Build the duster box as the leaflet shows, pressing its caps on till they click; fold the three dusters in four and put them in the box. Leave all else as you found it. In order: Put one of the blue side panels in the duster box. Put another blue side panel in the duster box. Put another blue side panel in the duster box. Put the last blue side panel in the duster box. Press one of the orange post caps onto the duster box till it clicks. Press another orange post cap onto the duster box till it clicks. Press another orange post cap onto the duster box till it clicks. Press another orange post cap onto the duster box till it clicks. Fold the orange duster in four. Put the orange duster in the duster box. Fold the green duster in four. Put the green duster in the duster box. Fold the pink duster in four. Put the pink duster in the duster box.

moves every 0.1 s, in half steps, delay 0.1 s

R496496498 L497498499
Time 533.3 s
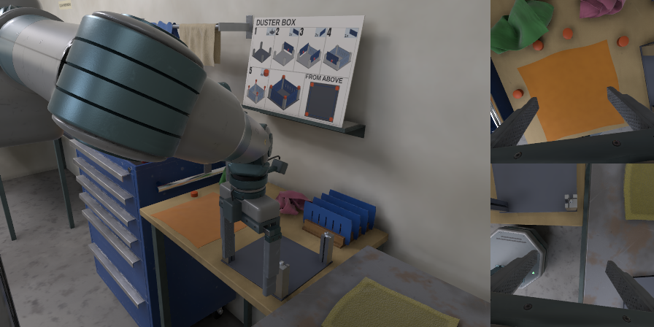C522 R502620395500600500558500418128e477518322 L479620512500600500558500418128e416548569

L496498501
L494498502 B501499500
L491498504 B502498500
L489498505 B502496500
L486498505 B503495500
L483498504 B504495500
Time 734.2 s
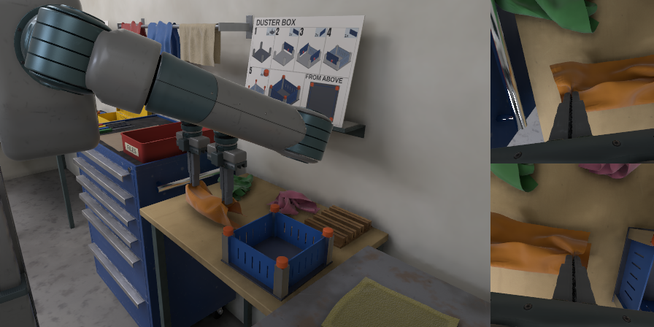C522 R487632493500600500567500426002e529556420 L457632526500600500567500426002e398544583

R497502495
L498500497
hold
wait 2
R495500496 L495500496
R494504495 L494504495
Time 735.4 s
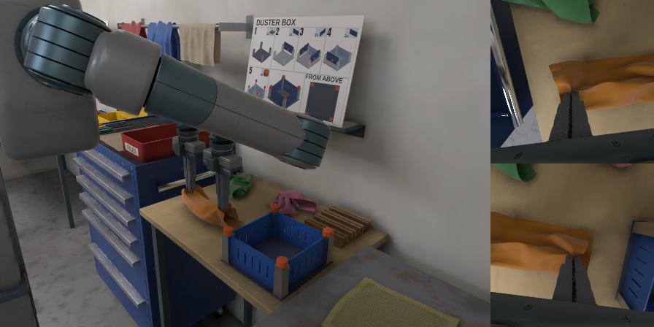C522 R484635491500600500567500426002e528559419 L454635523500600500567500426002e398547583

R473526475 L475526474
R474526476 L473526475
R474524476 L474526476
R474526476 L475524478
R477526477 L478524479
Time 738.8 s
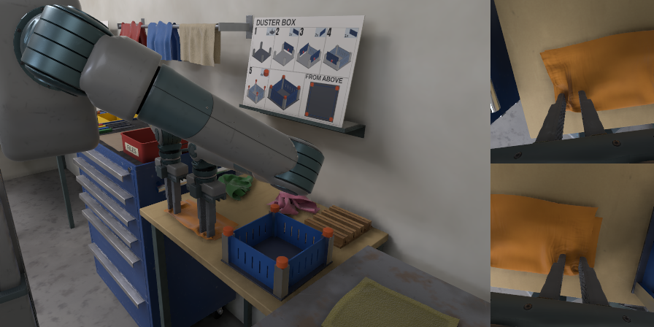C522 R473650479500600500567500426025e524570413 L441650513500600499567499426025e394559579

R506500491 L491500508
R506500491500500500506 L490500507502500499507
R506500491 L492500506
R506500491 L492500506
hold
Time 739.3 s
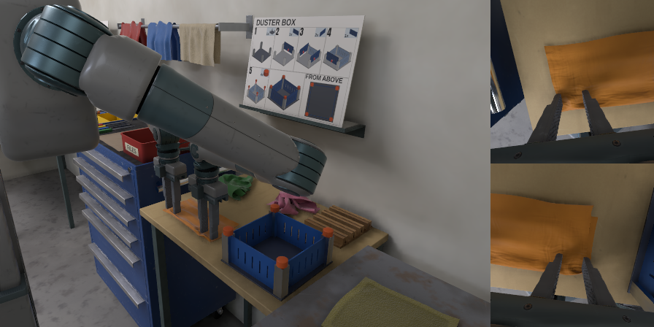C522 R474650477500600500567500426037e525569411 L440650515501600500567499426038e392558580

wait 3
R499500496 L496500498
R498500494 L497500495
R497500492 L495500493
R493500490 L494500492
R492500488 L492500488
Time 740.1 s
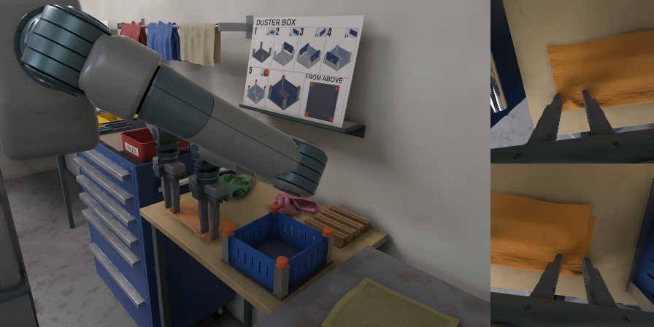C522 R475650476500600500567500426037e525569410 L439650515501600500567499426038e391558580

R491500487 L491500487
R491500487 L491500487
R492500488 L492500488
R493500490 L494500492
L495500493
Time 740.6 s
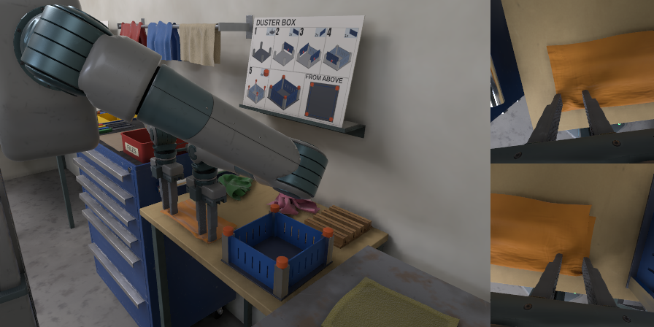C522 R473650474500600500567500426037e525570409 L438650513501600500567500426038e391559580

hold
hold
hold
R498496497 L499496498
R499492498 L499492498
R499482498 L499482498
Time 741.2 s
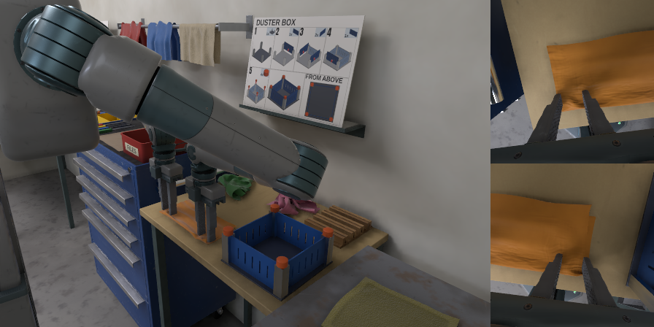C522 R473650474500600499567500426038e525570409 L437650513501600500567500426038e391559580

R502474499 L502474499
R504464499 L507464507
R511460502 L514456517
R519456506e518466502 L526450531
R526454506e520462501 L539444543
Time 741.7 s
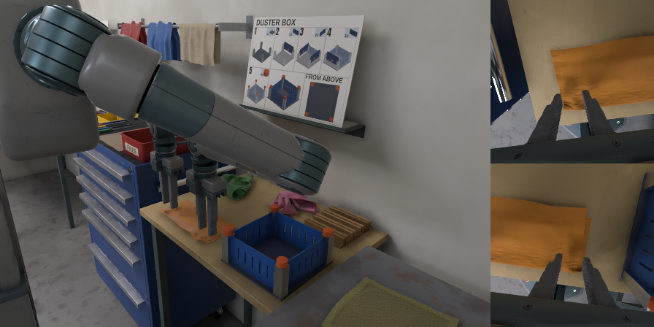C522 R474644474500600500567500426038e526567409 L439643514501600500567499426038e391556581

R534452508e522460497 L547442555
R537452508e521460495 L552440559
R540452509 L556440564
R541452511 L556438564
R541452511 L554438565
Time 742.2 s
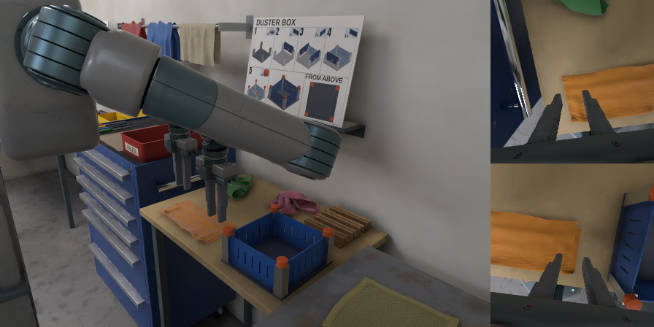C522 R481634476500600500567500426038e531559408 L449632526501600500567500426038e392545585

R541452511 L556438564
R541450511 L556440564
R540452509 L556440564
R537454508 L551444560501500502500
R532460507 L545450552
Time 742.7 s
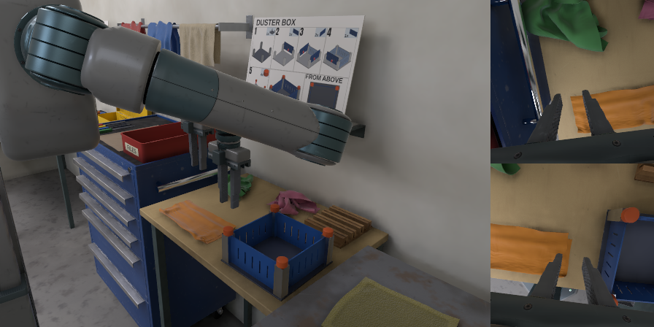C522 R490624479500600499567500426038e534552407 L461619540500600500567499426038e392535587

R525470505 L533462538e511472502
R517478503 L523472526e508480502
L512484514e506488501
R502494499 Le504496499
hold
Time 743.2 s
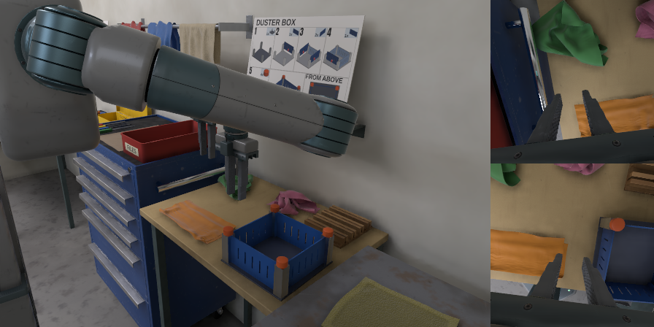C522 R495619480500600499567500426038e536547406 L467613547500600500567500426038e394530588

hold
hold
hold
R491504501
R481510508502500499503
R464520518
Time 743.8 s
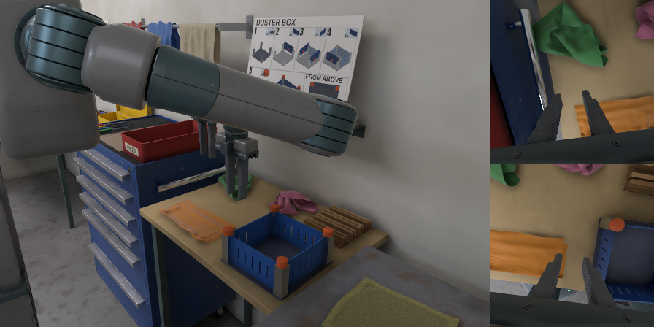C522 R494619480500600499567500426038e536547406 L467613548500600500567500426038e394529588

R448530526500500500505
R430540536
R418548544500500500503e463544574
R413552547e457546578
R411554547502500499503e452546579
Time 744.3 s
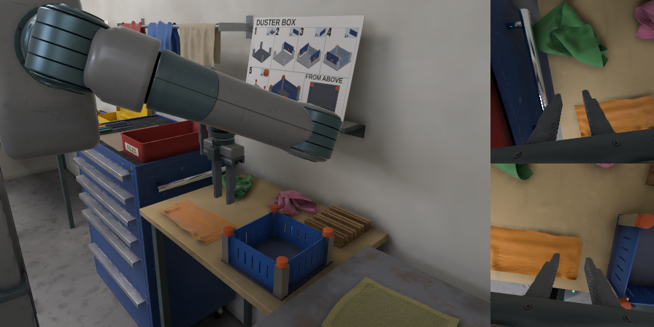C522 R484626486500600499567499426047e531554416 L467613548500600500567500426038e394529588

R411552547
R413552543
R427548538
R441544531
R462536519
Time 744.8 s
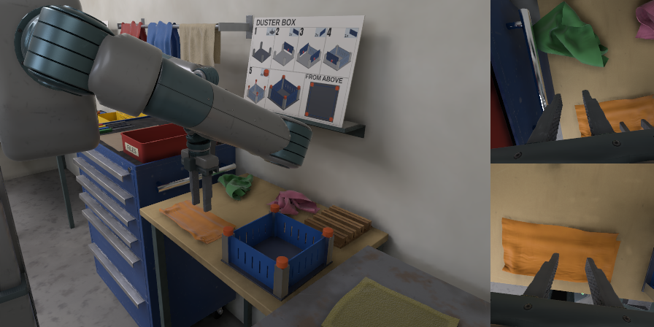C522 R466637496501600499567499426050e520564432 L467613548500600500567500426038e394530588

R478532510501500502503
R489528502
R496526498
R498524497
R501524497
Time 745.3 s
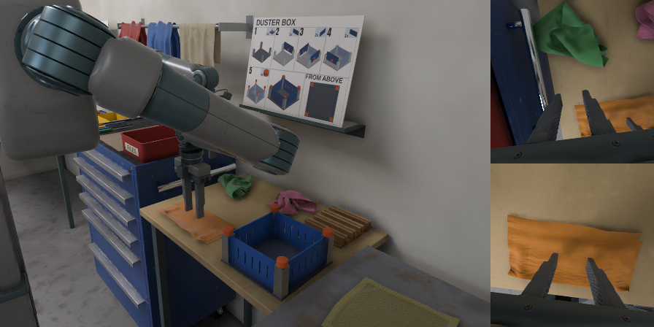C522 R461645499500600499567500426053e515569435 L467613548500600500567500426038e394530588

R501522497
R499520498
R499514498
R499508498
R501504497
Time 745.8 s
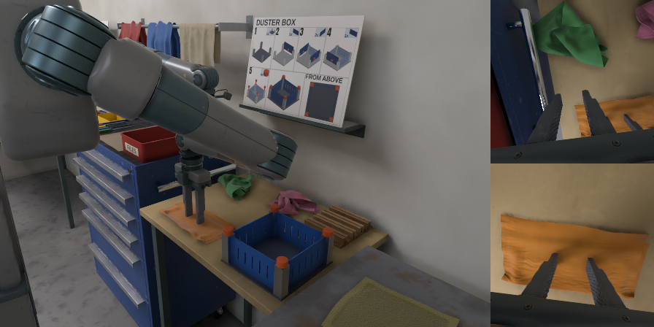C522 R460649499500600500567500426053e514571434 L467613548500600500567500426038e394530588

R501500497502500499497
hold
R501500497500500500490
hold
R501500497500500500510
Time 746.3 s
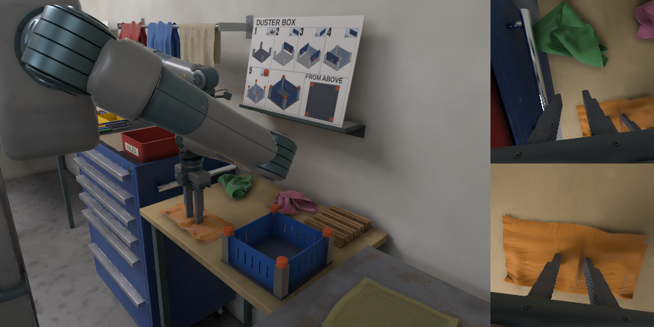C522 R461650499500600500567500426042e514571434 L467613548500600500567500426038e394530588

hold
hold
R499500498500500500490
R499500498500500500490
hold
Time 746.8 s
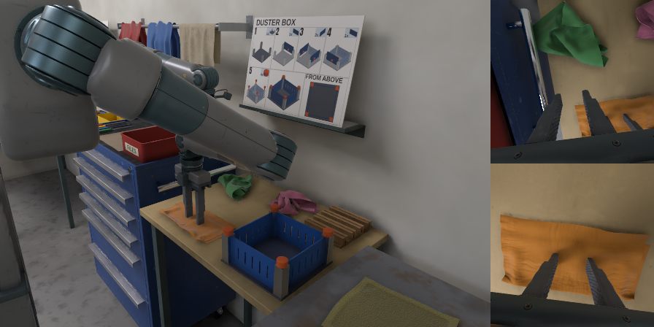C522 R461650499500600500567500426044e514571434 L467613548500600500567500426038e394530588

R501500497500500500503
R501500497500500500495
R501500497500500500490
hold
R501500497500500500504
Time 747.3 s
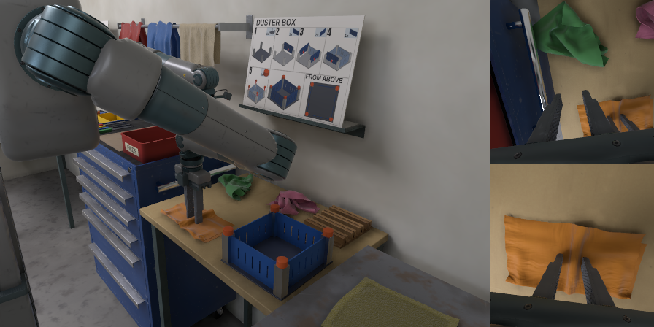C522 R461650499500600500567500426035e514571434 L467613548500600500567500426038e394530588

R501500497500500500495
hold
R501500497500500500490
R501500497500500500490
R501500497500500500490
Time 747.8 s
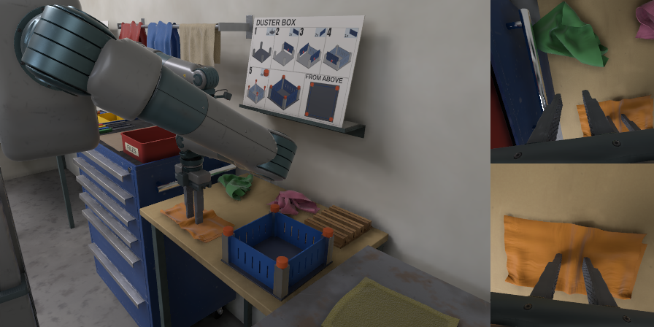C522 R461650499500600500567500426039e514571434 L467613548500600500567500426038e394530588

hold
R501500497500500500494
hold
hold
hold
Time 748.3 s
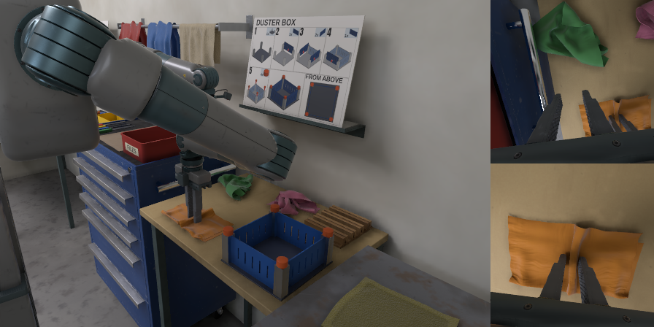C522 R461650499500600500567500426023e514571434 L467613548500600500567500426038e394530588

R499500498502500499493
hold
hold
hold
R501500497500500500493
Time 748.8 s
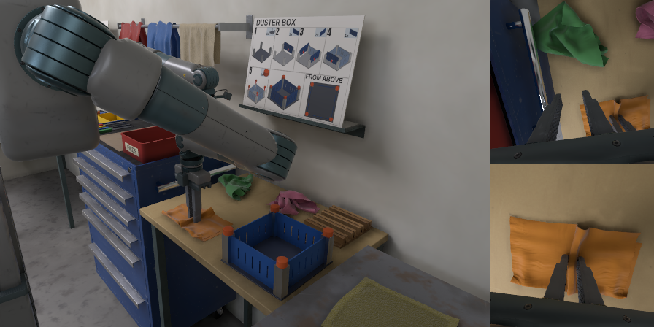C522 R461650499500600500567500426017e514571434 L467613548500600500567500426038e394530588

hold
R501500497500500500494
R499500498500500500494
hold
hold
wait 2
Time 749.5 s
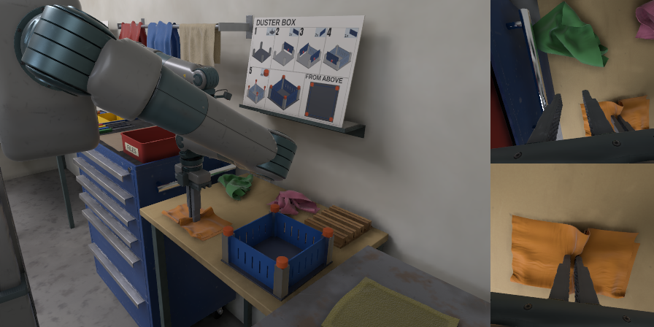C522 R461650499500600500567500426008e514571434 L467613548500600500567500426038e394530588

R499498496
R499494496
R499486498e505488504
R499478498
R499470498
R498464497
R501460497
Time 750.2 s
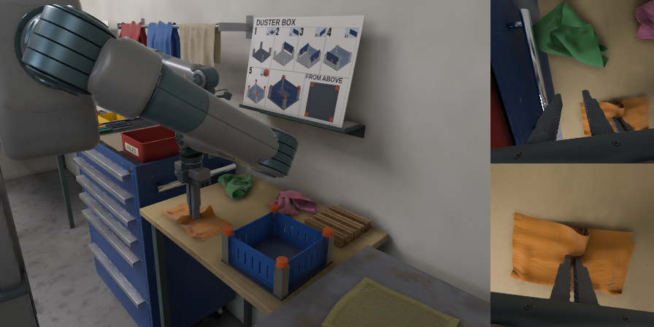C522 R461647499500600500567500426006e515569435 L467613548500600500567500426038e394530588

R501460497
R502458496
R501456494
R504452495
R507446493
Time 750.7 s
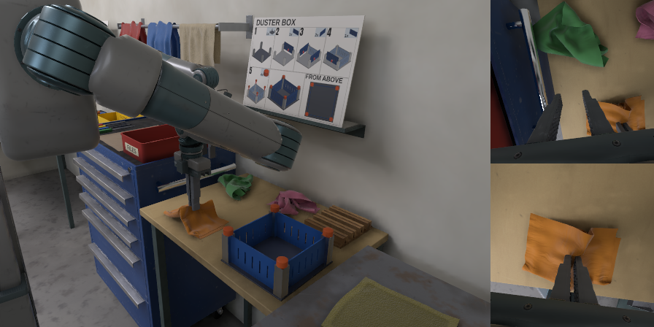C522 R461639499500600500567500426006e517566435 L467613548500600500567500426038e394529588

R509444492
R509442489e520464501
R512442489
R514442488
R519444485
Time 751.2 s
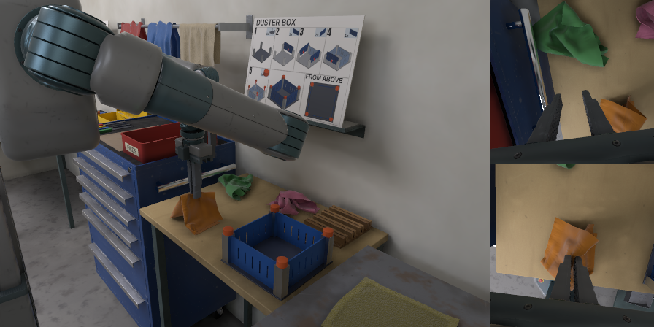C522 R463627498500600500567500426006e520559435 L467613548500600500567500426038e394530588

R524448481
R534454475500498500500
R541460472
R548464467500496500500
R551466465
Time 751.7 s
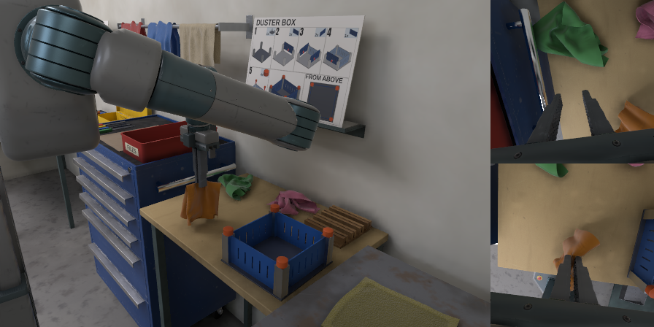C522 R469617494500600500568500426006e526553431 L467613548500600500567500426038e394530588

R553466464
R552468462498496501500
R548470464
R543474468
R533480477499498498500
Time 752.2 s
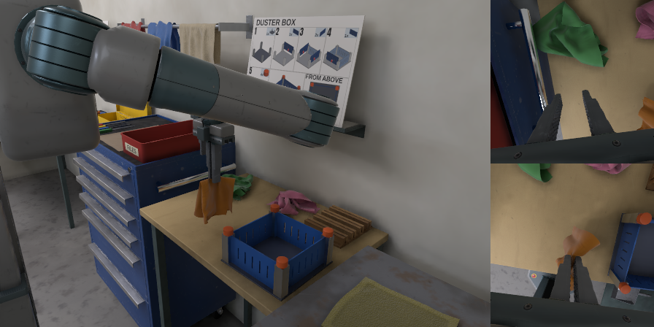C522 R479610487500600500570500428006e532547421 L467613548500600500567500426038e394530588

R522486483
R510492490
hold
hold
hold
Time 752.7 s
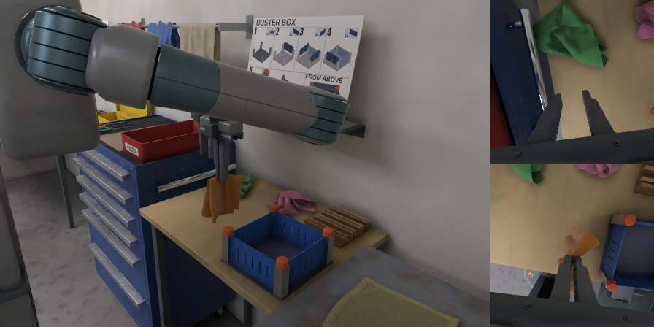C522 R484608484500600499570500429006e534545416 L467613548500600500567500426038e394530588

hold
hold
hold
hold
hold
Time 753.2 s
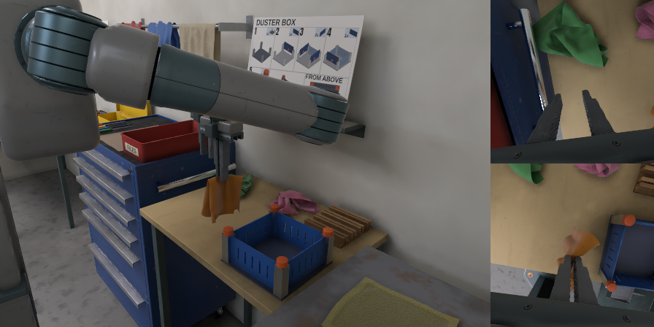C522 R484608484500600499570499429006e534545416 L467613548500600500567500426038e394530588

hold
hold
hold
hold
hold
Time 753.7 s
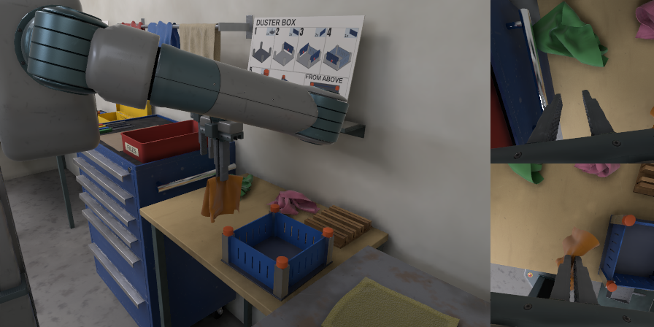C522 R484608484500600499570499429006e534545416 L467613548500600500567500426038e394530588

hold
hold
hold
hold
hold
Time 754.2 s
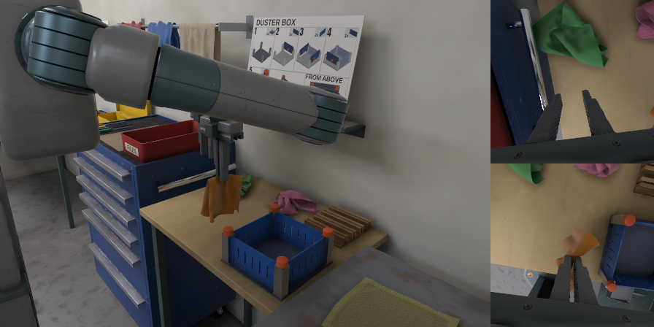C522 R484608484500600499570499429006e534545416 L467613548500600500567500426038e394530588

hold
hold
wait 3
R506492491
R515488483
R529476468e518476459
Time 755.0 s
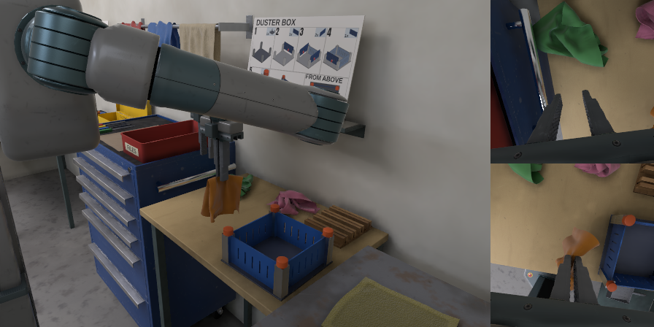C522 R484608484500600499570499429006e534545416 L467613548500600500567500426038e394530588

R542468455
R557462439
R568462426
R577468418
R581474413
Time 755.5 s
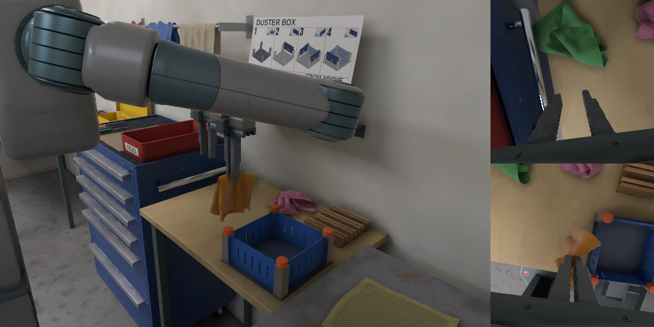C522 R494602475500600500570500429006e539539403 L467613548500600500567500426038e394530588

R583486409500500500500
R588492409
R588496406
R588498406e489476377
R590498405e484474380
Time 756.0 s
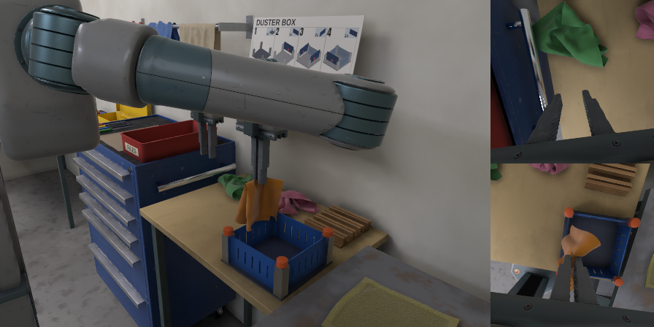C522 R512599456500600500570500429006e540534376 L467613547500600500567500426038e394530588

R589498407
R589498407
R586500410
R577506418
R567514428
